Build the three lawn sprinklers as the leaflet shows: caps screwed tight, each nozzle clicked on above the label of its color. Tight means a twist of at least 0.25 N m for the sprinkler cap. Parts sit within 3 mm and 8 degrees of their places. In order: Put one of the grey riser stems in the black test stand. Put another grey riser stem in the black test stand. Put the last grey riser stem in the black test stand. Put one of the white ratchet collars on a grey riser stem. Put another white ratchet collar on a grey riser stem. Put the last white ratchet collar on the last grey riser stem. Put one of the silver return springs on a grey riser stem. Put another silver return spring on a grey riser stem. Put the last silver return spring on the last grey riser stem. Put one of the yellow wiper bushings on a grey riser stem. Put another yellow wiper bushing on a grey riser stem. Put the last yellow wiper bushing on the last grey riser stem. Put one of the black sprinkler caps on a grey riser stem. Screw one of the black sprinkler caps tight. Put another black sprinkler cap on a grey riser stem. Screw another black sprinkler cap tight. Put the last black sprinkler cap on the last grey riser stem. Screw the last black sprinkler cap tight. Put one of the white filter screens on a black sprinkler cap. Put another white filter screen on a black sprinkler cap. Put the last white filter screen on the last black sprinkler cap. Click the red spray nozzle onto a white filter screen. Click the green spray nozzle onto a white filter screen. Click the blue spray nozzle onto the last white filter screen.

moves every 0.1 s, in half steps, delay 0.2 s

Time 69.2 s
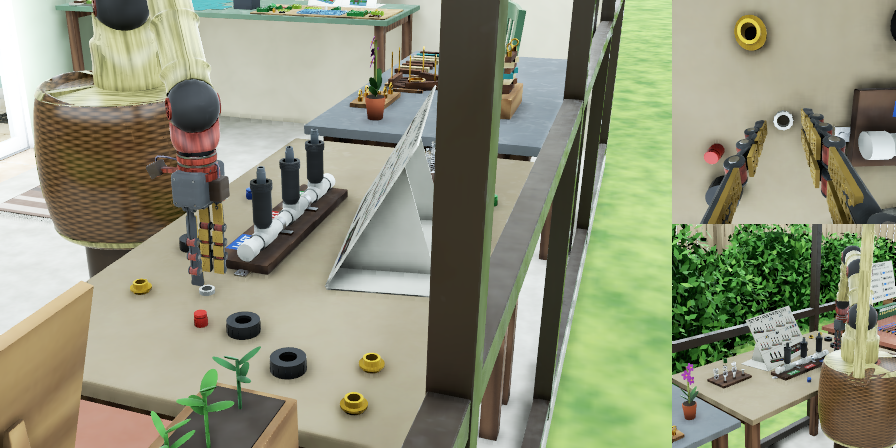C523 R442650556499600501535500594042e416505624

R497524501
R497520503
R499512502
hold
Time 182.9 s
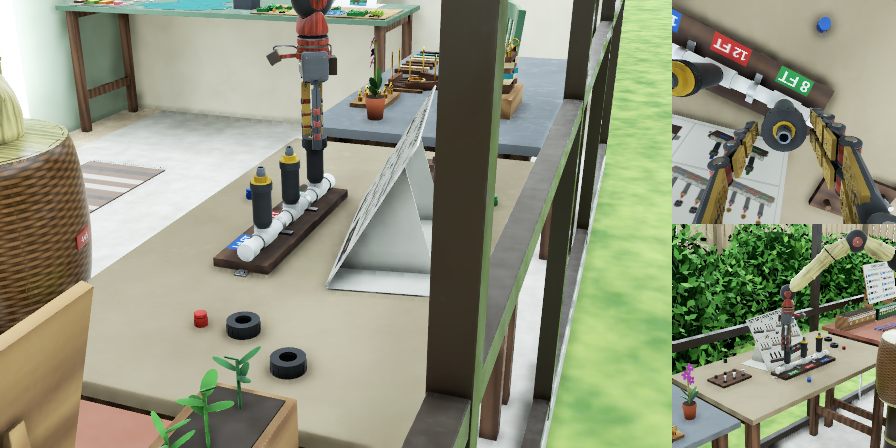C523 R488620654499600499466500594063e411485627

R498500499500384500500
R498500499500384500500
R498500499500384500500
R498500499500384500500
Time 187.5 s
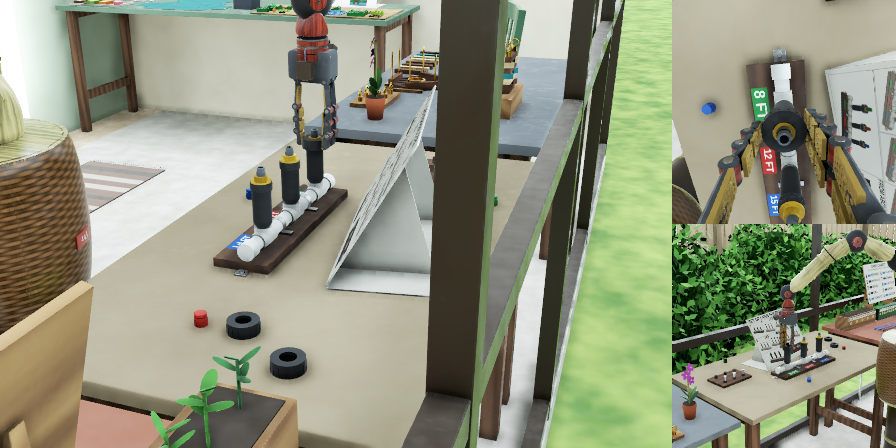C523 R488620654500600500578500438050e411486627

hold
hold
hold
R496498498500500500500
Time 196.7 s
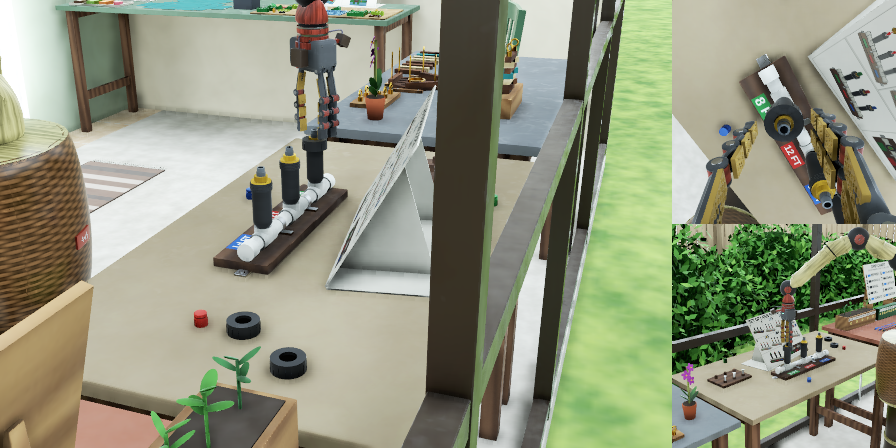C523 R488611654499600500568500427065e407480624

R507470403500472500500
R508494395500468500500
R507508392499466502500
R505516391497464501500
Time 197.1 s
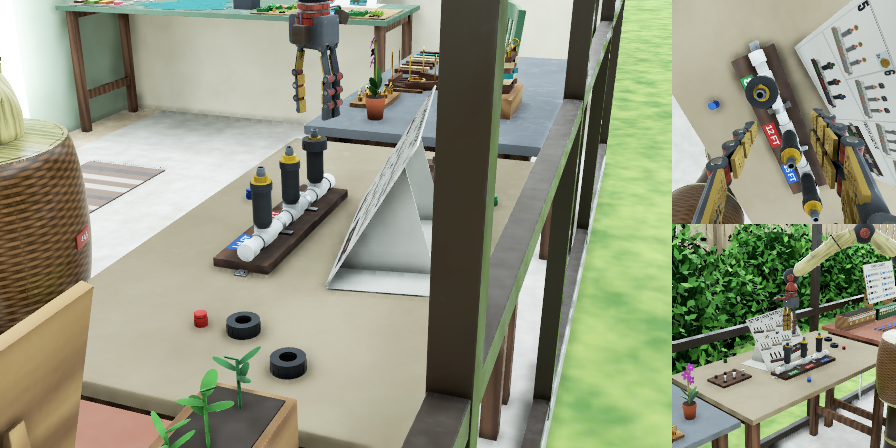C523 R490601637500600500580500440068e404475615

R503520392498462499500
R497524394498460499500
R493528395498458499500
R490532396498456499500
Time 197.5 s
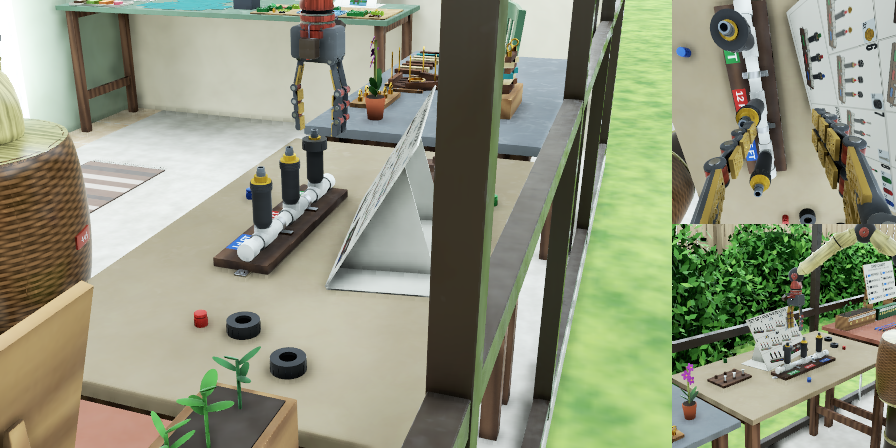C523 R491604614499600500594501465068e406476605

R488532397498454499500
R485534398498452499500
R480536398498452499500
R475540400498452499500
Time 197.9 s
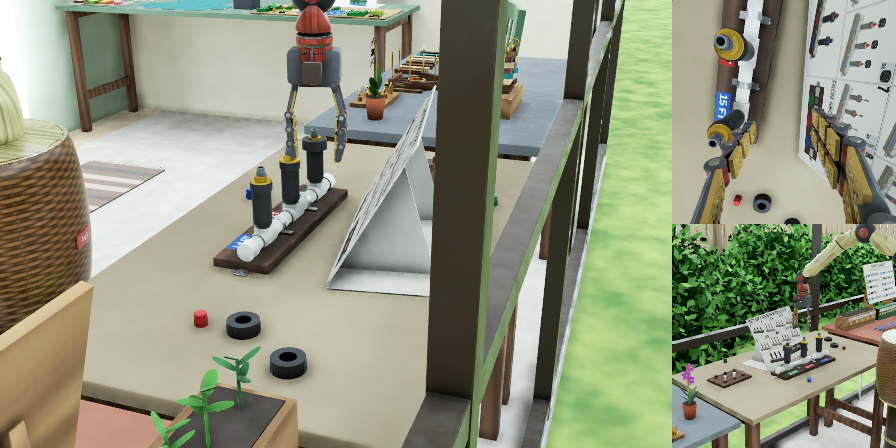C523 R489611592499600500600501498068e407478595

R472540403498452499500
R469542404498454499500
R467542405498454499500
R461542407498454499500
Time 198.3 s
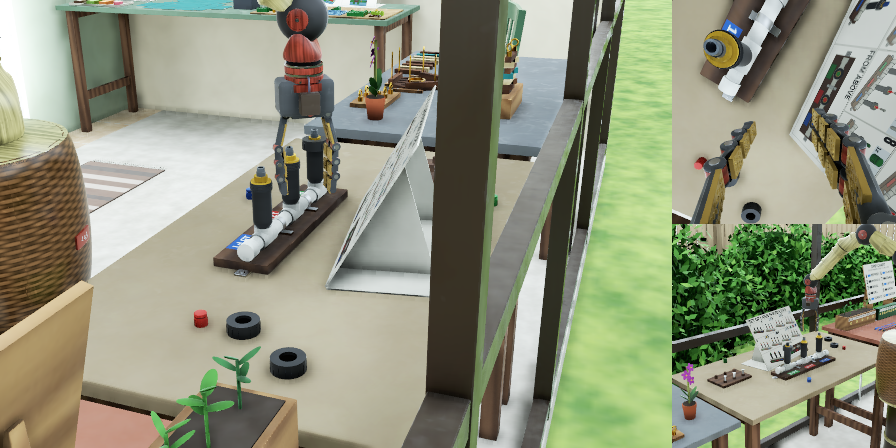C523 R483620568499600501593500537068e408481584

R459542408497454501500
R458542410497456501500
R457544412498458499500
R454546413498460499500
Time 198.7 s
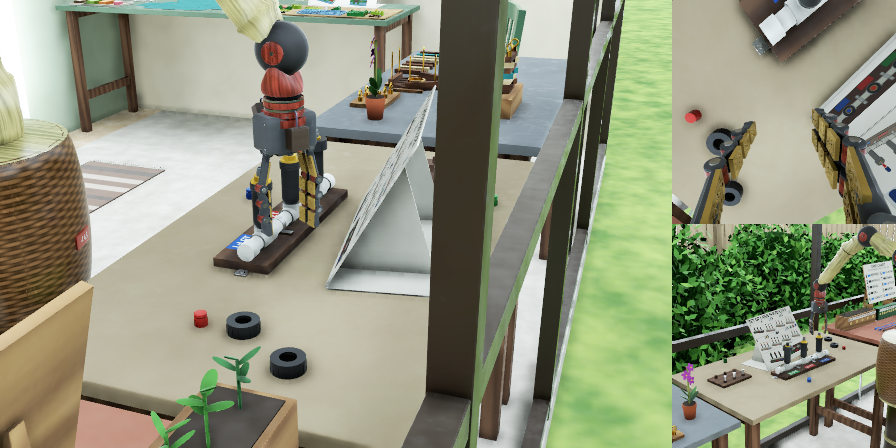C523 R476628550499600501577500563068e408485573

R452548414498462499500
R457544423498466499500
R464538437497468501500
R472530453497472501500
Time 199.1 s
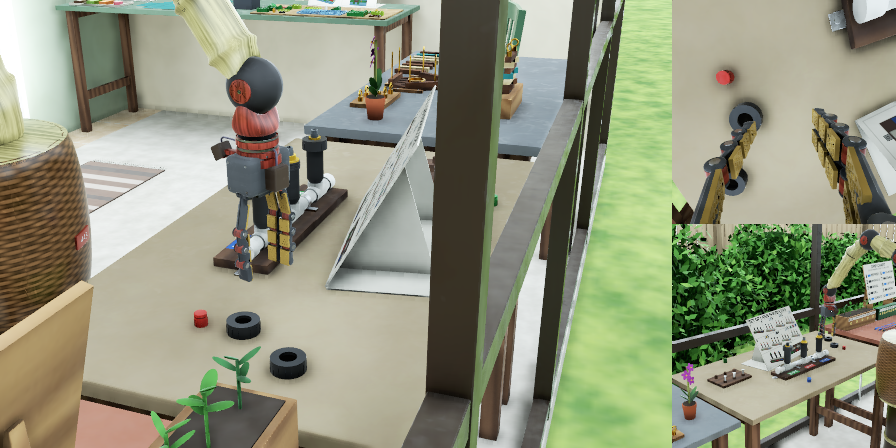C523 R465639530500600501553499585068e407490562

R480524470498476499500
R489514485498482499500
hold
R498502499
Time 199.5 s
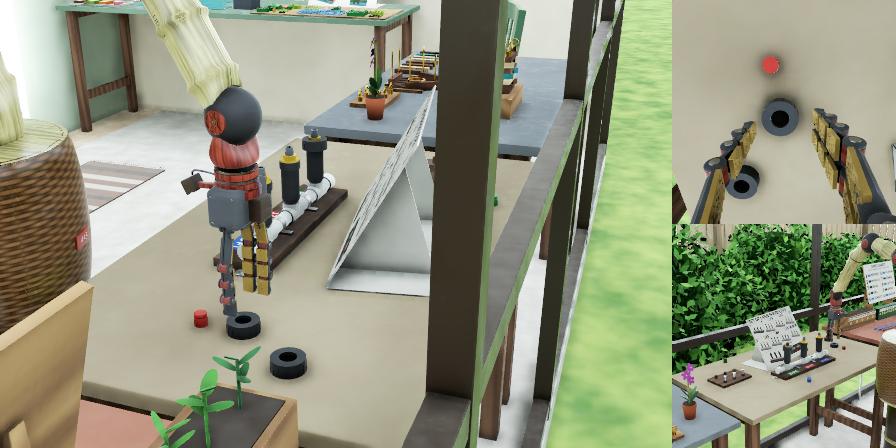C523 R461644523500600501538499592068e406493557

hold
R499500502500500500500
hold
hold
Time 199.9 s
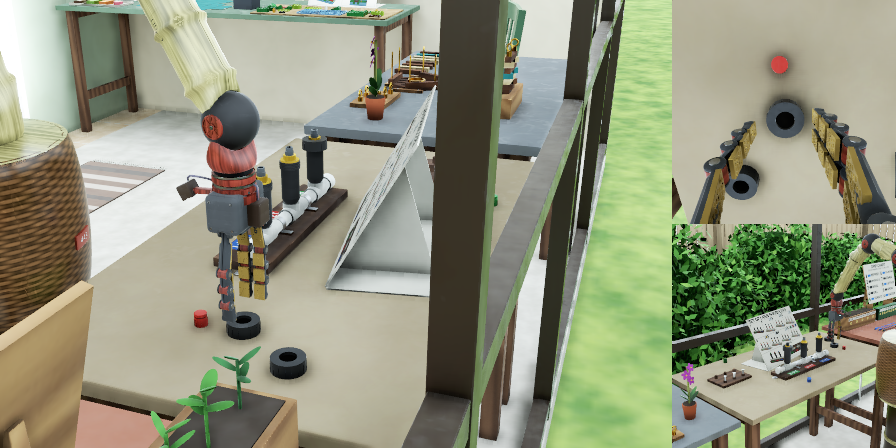C523 R461645522499600500536500593068e407493557

hold
hold
R498500504
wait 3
R497510501
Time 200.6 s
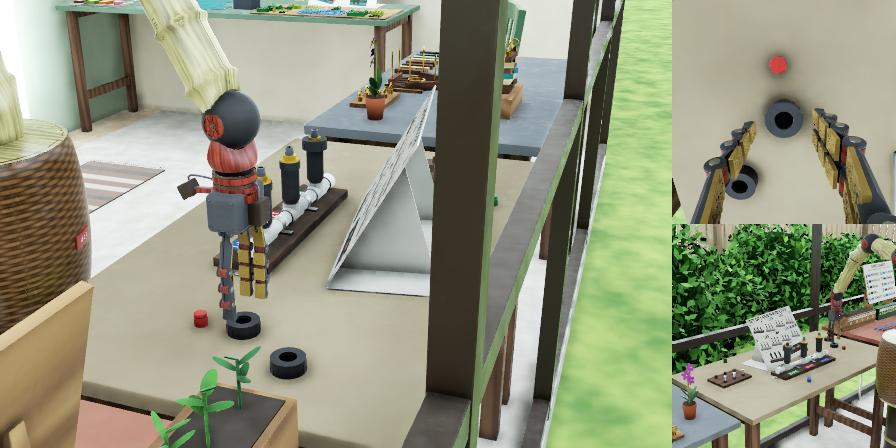C523 R461645523499600500536500593068e407493557

R497520501
R497528501
R500528500
R497526501
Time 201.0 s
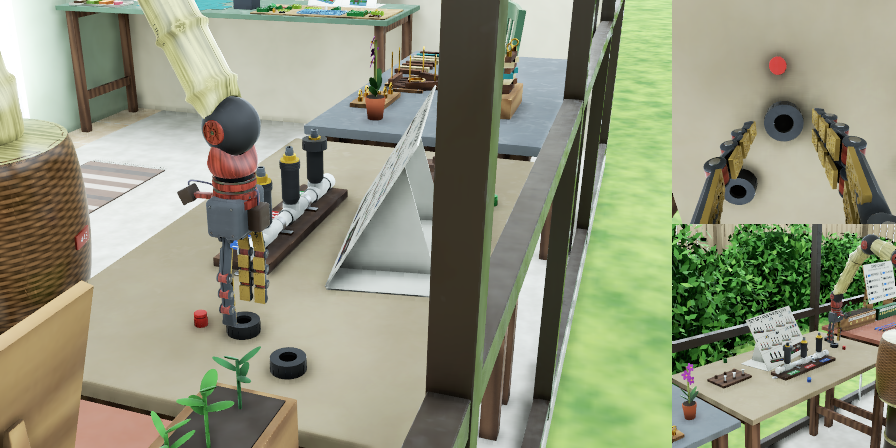C523 R461648522499600501536500593068e408496556

R497524501
R499518502
R499512502
hold
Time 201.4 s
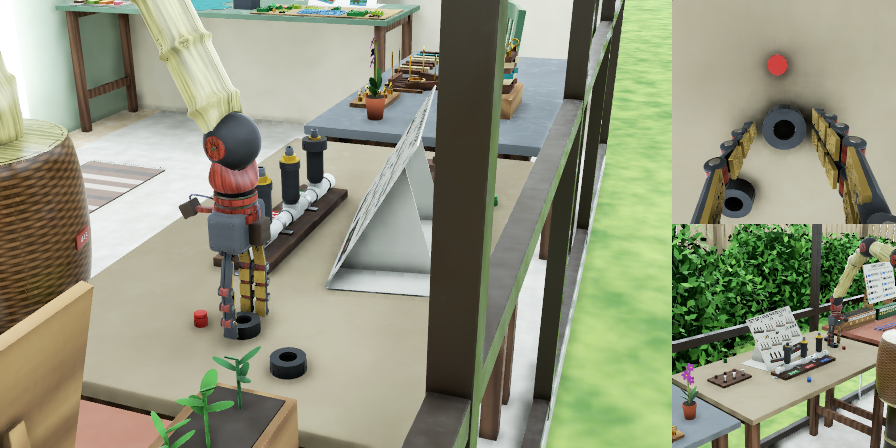C523 R461653522499600501536500593068e410499555

hold
R497500501500500500474
hold
hold
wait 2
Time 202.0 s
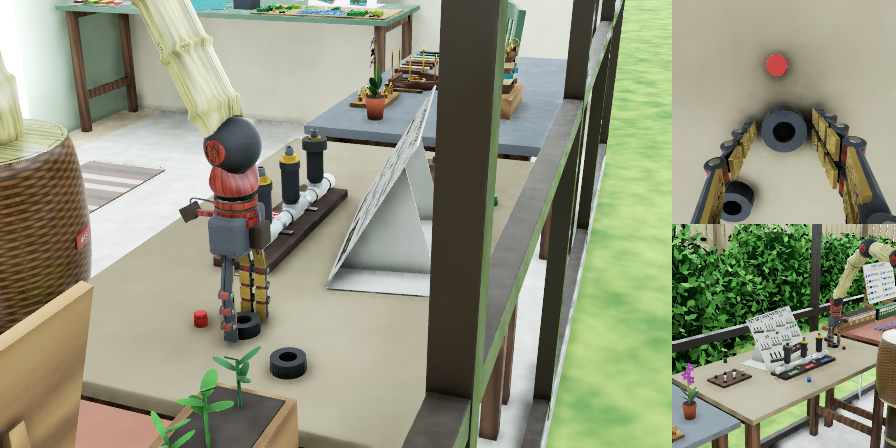C523 R461654522499600501536500593064e410500555

hold
hold
hold
hold
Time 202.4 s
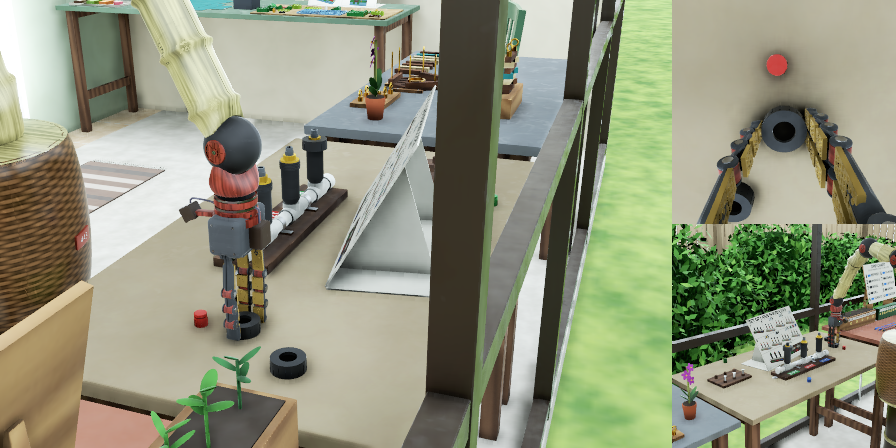C523 R461654522499600501536500593050e410500555

hold
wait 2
R501490507
R504476515500498500500
R515466530500496500500
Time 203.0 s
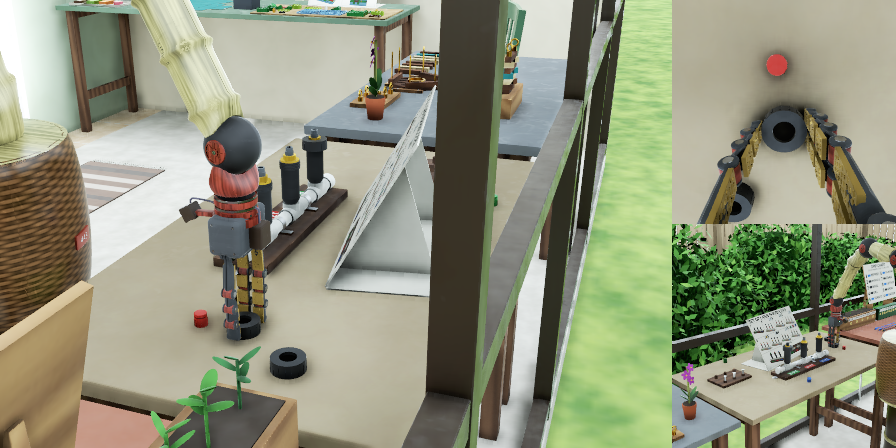C523 R461654523499600501536500593050e410499555

R526462546500492500500
R536456563500488500500
R542452575500488500500
R542450581500488500500
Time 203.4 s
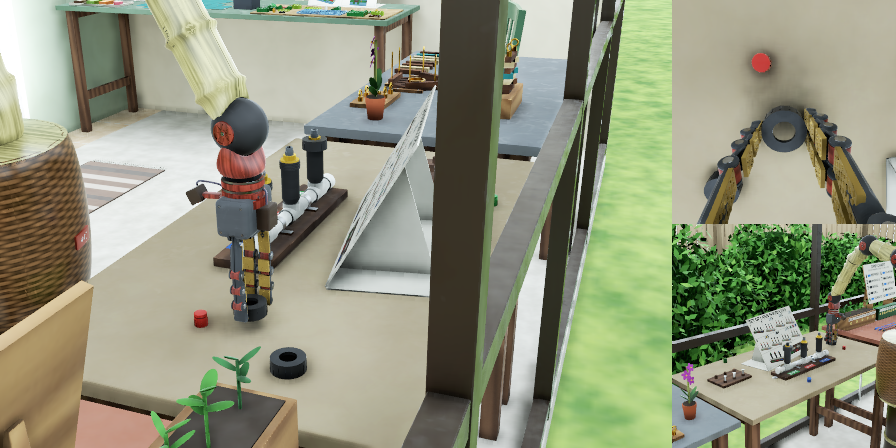C523 R465646530499600500532500595050e410493562

R539450582500484500500
R534450582503484499500
R534452584503484499500
R528452586502482501500
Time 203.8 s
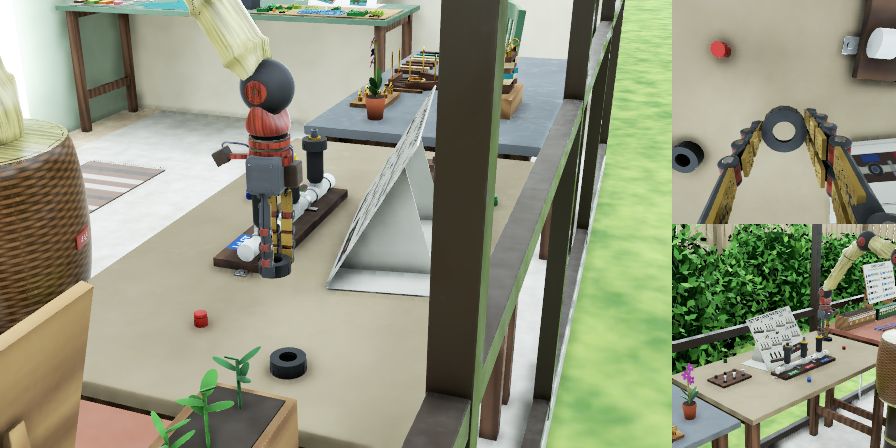C523 R475635547499600499522501598050e410487574

R525452589502480501500
R521452589502482501500
R513454591502482501500
R508456593501480498500
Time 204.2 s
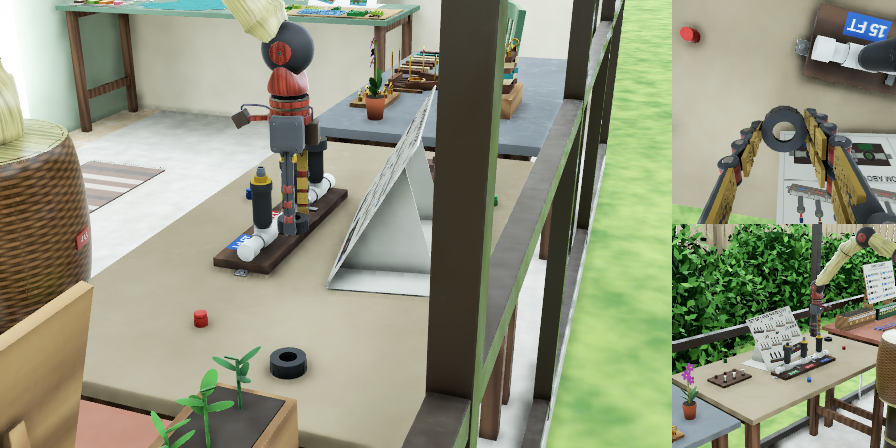C523 R481625566499600499508501600050e408481585

R502456592501480498500
R496458592502482501500
R493460593502482501500
R488464595502482501500
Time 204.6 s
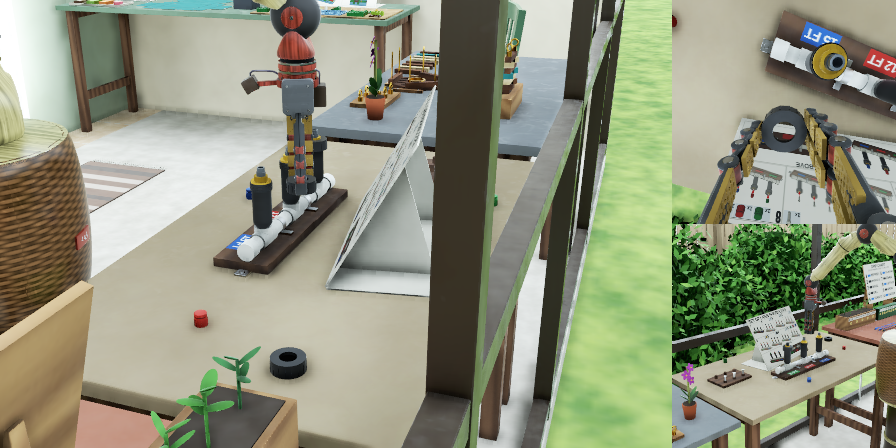C523 R483614588500600499493501600050e404476595

R481466594502482501500
R479468595502484501500
R478476593502484501500
R479488580502486501500
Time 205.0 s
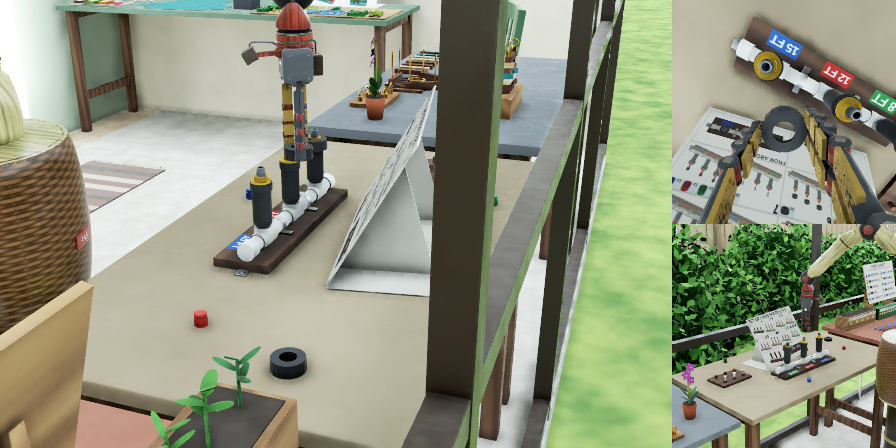C523 R480607606500600499481501598050e398471604

R481502564502488501500
R487514540502488501500
R494520519502490501500
hold
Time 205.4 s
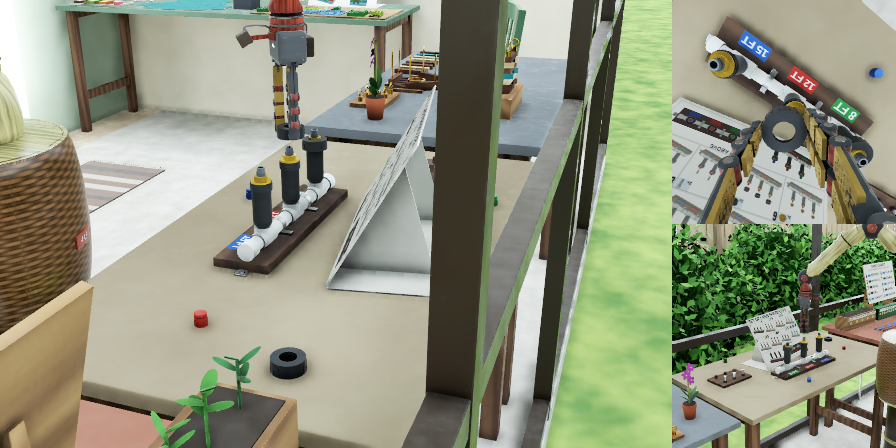C523 R476605623499600499471501596050e396470610

R498504499
R496500498
hold
hold
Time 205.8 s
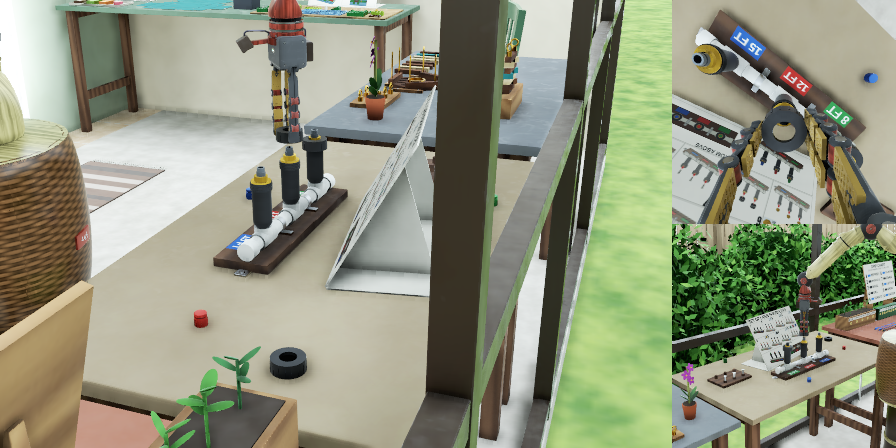C523 R476607624499600499468500595050e397471611

hold
R497500497
R498500495
hold
hold
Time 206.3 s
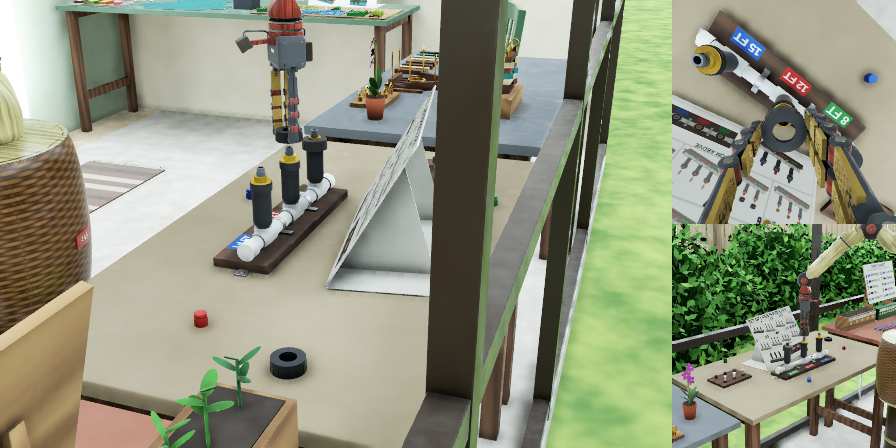C523 R476607624499600499468500595050e397471610

hold
R498506499500454500500
R496514498500410500500
R496518498501394498500
R499516497501394498500
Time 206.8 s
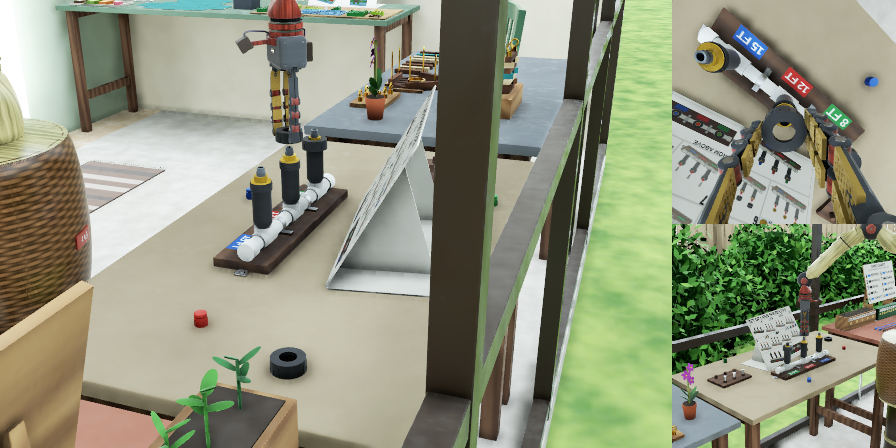C523 R476608624499600499447500585050e398472611

R499514497500394500500
R499514497500394500500
R498514499501394498500
R496516498501394498500
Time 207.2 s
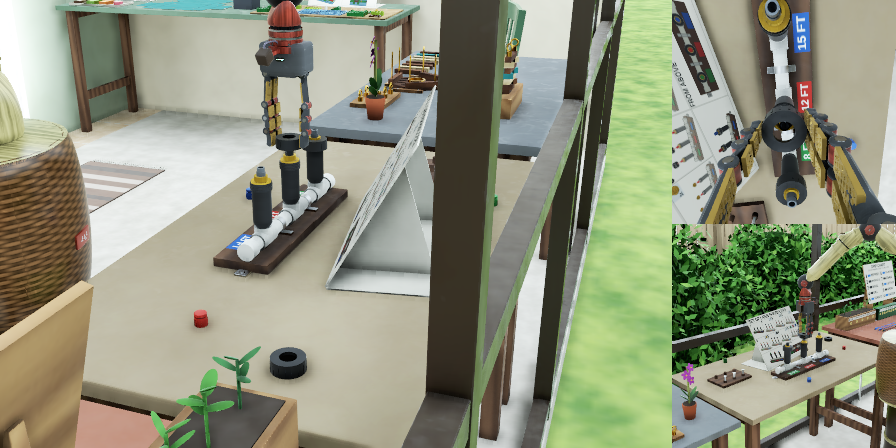C523 R476612624499600499401499512050e399473611

R496516498500394500500
R499514497500402500500
R499512497500438500500
R498512499
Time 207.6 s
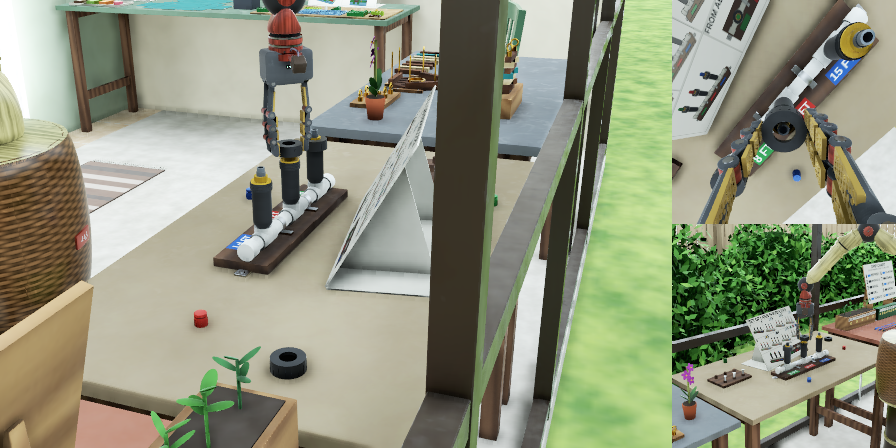C523 R476615624499600500416499446050e401475611

R498510499
R498508499501500498500
R497508497
R497508497
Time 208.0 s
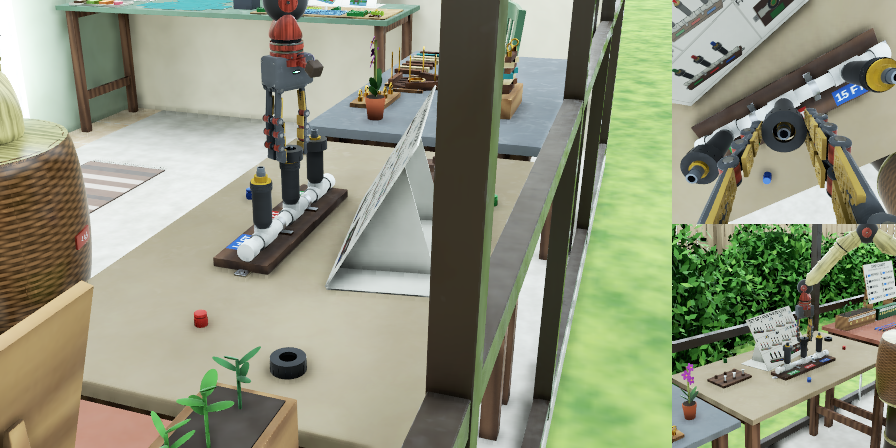C523 R476617624499600500427499432050e402476611

R498508499500500500500
R499508497
hold
hold
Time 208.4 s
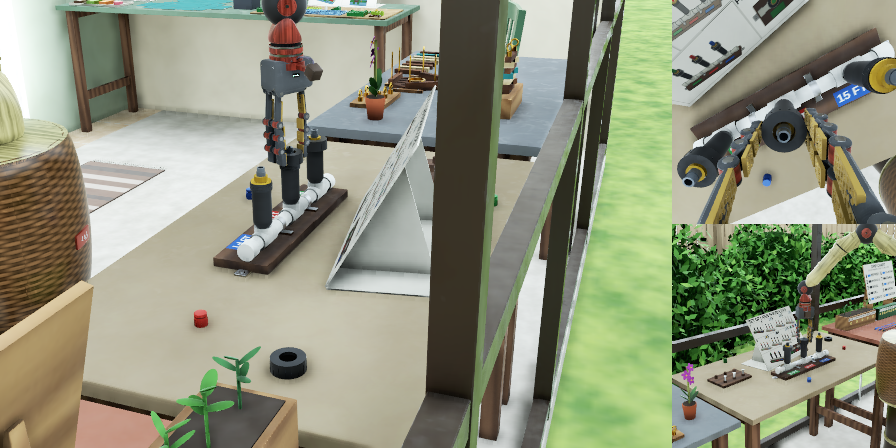C523 R476619624499600500427499431050e403476611

R497504497500548500500
R497502497500596500500
R497502497500614500500
R497502497500616500500
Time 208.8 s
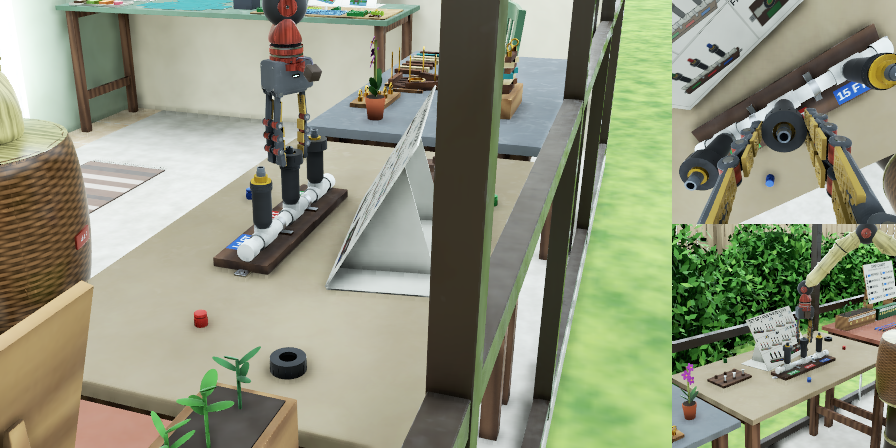C523 R476619624499600500413499450050e403476611

R496502498500618500500
R496502498500618500500
R496502498500618500500
R496502498500616500500
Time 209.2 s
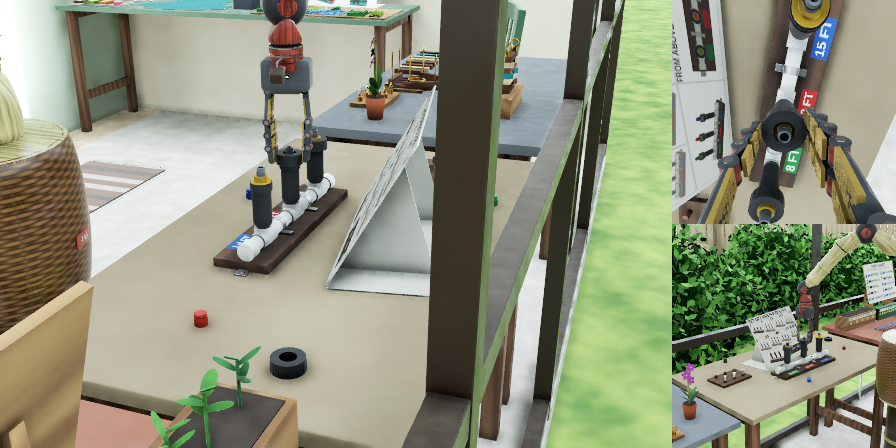C523 R476619624499600499410500544050e403476611

R498502499500616500500
R498502499500616500500
R498502499501616498500
R499502497501616498500
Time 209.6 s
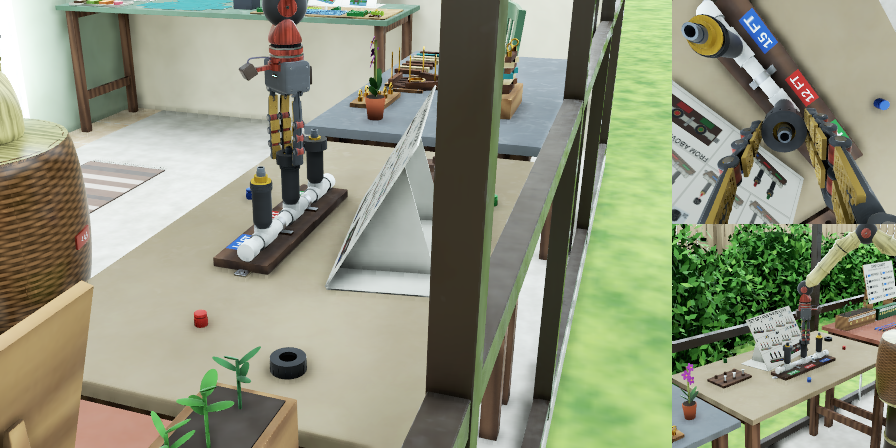C523 R476619624499600499466500594050e403476611

R499502497500616500500
R499502497500616500500
R499502497500618500500
R499502497500618500500
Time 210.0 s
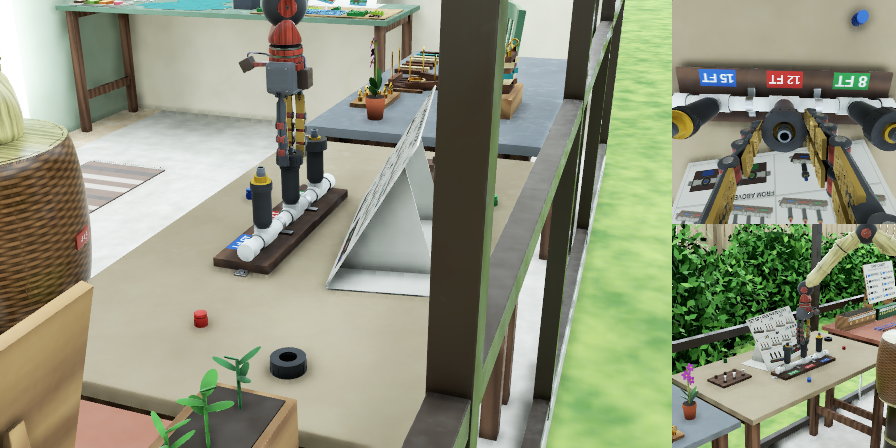C523 R476619624499600500559501581050e403476611

R499502497500616500500
R499502497500616500500
R499502497500616500500
R499502497500616500500
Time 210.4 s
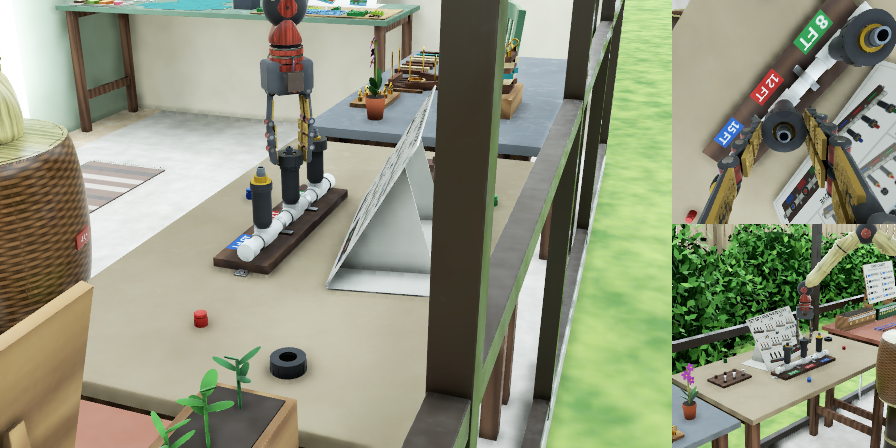C523 R476619624499600500600501507050e403476611

R499502497500616500500
R499502497500608500513
R499502497500568500500
R499502497500524500500
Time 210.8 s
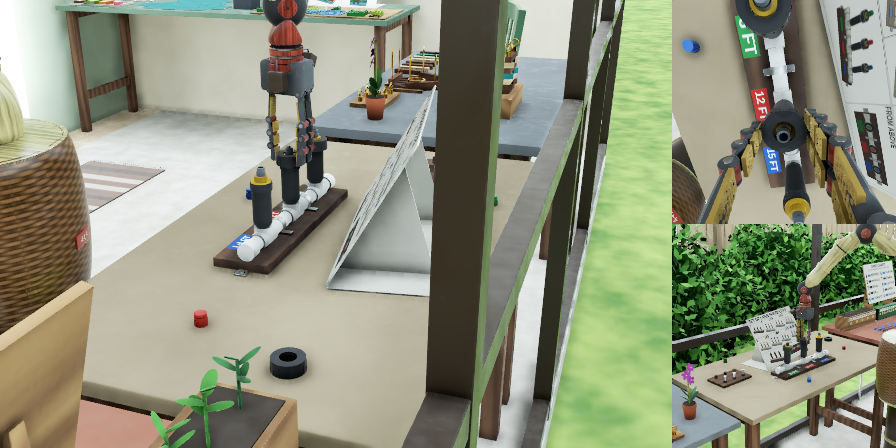C523 R476619624499600500571500430050e403477611

hold
R496500498500500500500
R496500498
R496500498500492500500
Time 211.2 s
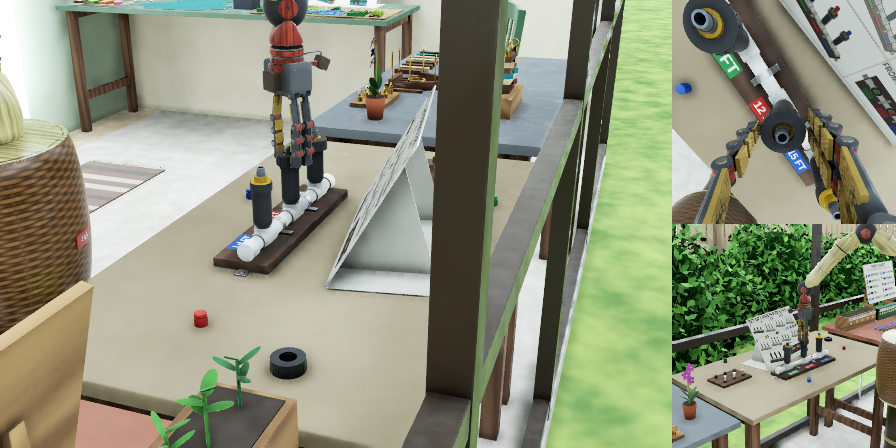C523 R476619624499600500563500422063e403477611

R498500499500452500500
R498500499500408500500
R496500498500386500500
R497502497500384500500
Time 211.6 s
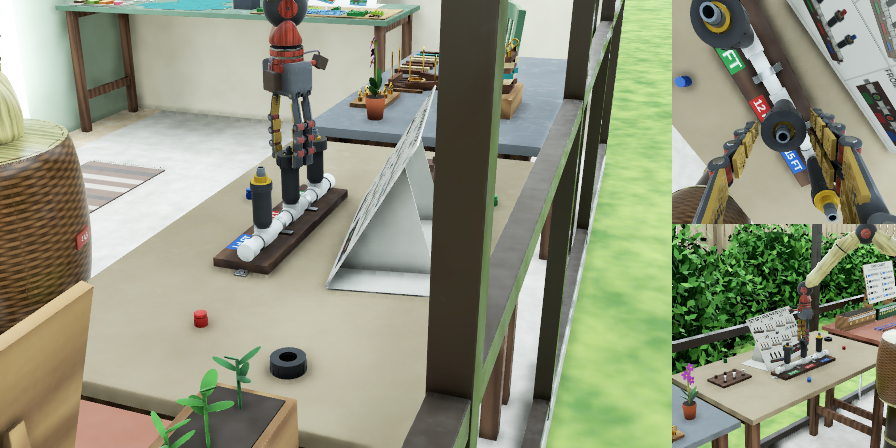C523 R476619624499600499580500440063e403477612

R497500497500384500500
R499500497500384500500
R498500499500384500500
R498502499500384500500
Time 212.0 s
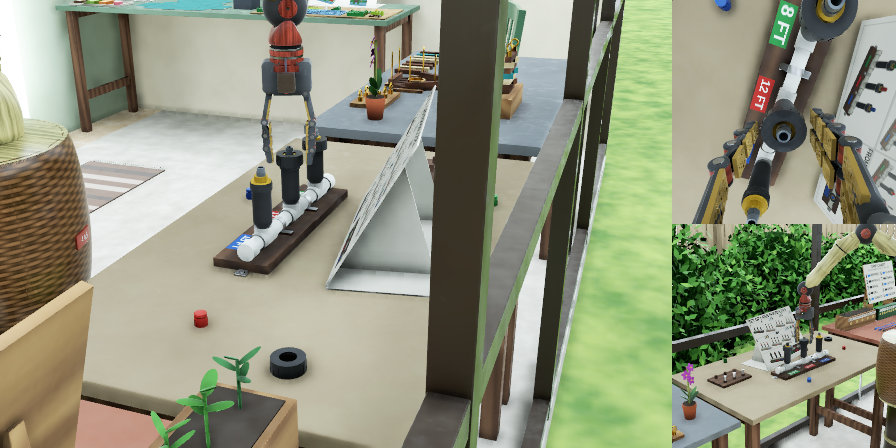C523 R476619624499600499597501522063e403476612

R497500497500384500500
R497500497500384500500
R499500497500384500500
R498500499500384500500
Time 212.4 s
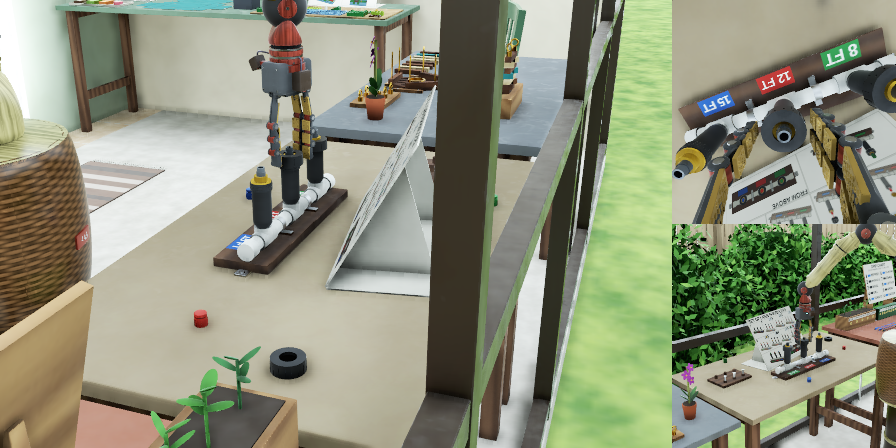C523 R476619624499600499546501589063e403476611

R498500499500384500500
R498500499500384500500
R499502497500384500500
R499502497500384500500
